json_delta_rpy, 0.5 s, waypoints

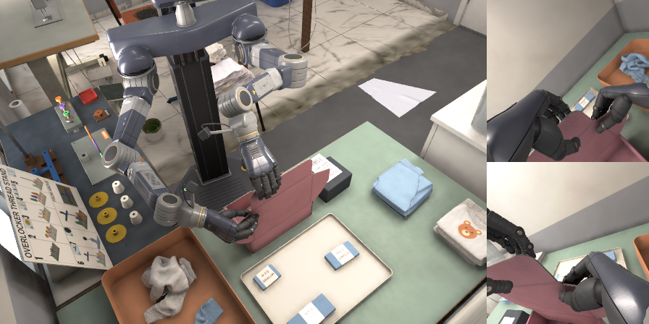R 694 -52 210, -16 91 -39, 99 17 -2, 0, tips 15 37 125, 21 51 126, 4 52 126, -13 52 123, -28 53 110. L 672 -22 299, 14 3 -99, -99 0 -14, 36, tips 15 -21 124, 21 -73 125, 4 -72 125, -12 -73 122, -28 -75 110. Base. Camera 1212 -219 1077, -63 19 -76, 38 92 -8

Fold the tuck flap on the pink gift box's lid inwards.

{"right": {"position": {"x": -0.4, "y": 0.1, "z": -0.2}, "rotation": {"roll": -2.3, "pitch": 10.4, "yaw": -0.2}, "thumb": {"thumb_x": 3.0, "thumb_y": 24.0, "thumb_z": -10.0}, "index": {"index_x": -0.5, "index_y": -10.1, "index_z": -4.1}, "middle": {"middle_x": 0.7, "middle_y": -3.7, "middle_z": -2.2}, "ring": {"ring_x": 1.0, "ring_y": -5.0, "ring_z": -2.0}, "little": {"little_x": 1.1, "little_y": -2.2, "little_z": -1.1}}, "left": {"position": {"x": -55.6, "y": -10.8, "z": -31.5}, "rotation": {"roll": 1.7, "pitch": -8.3, "yaw": 0.0}, "thumb": {"thumb_x": -0.1, "thumb_y": -0.4, "thumb_z": 0.0}, "index": {"index_x": -0.1, "index_y": 1.4, "index_z": 0.3}, "middle": {"middle_x": 0.0, "middle_y": 0.1, "middle_z": 0.0}, "ring": {"ring_x": 0.0, "ring_y": 0.1, "ring_z": 0.0}, "little": {"little_x": 0.1, "little_y": 0.2, "little_z": 0.0}}, "base": {"forward": 0.1, "left": 0.0, "turn_left": 0.0}}
